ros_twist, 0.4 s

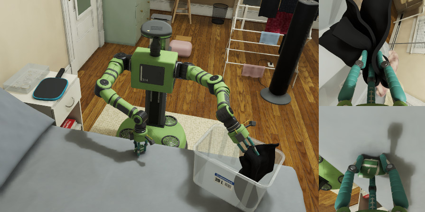R 501 21 19, 8 3 -100, 100 1 8, 47. L 658 589 280, 33 69 -65, 21 61 76, 27. Camera 1692 281 1222, -80 -11 -58, -18 98 6

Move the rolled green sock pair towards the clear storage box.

right_twist: {linear: {x: 0.001, y: 0.000, z: -0.001}, angular: {x: 0.00, y: 0.00, z: 0.00}}
right_gripper: {position: 0.090}
left_twist: {linear: {x: 0.041, y: 0.067, z: 0.012}, angular: {x: 0.36, y: -0.29, z: -0.05}}
left_gripper: {position: 0.019}
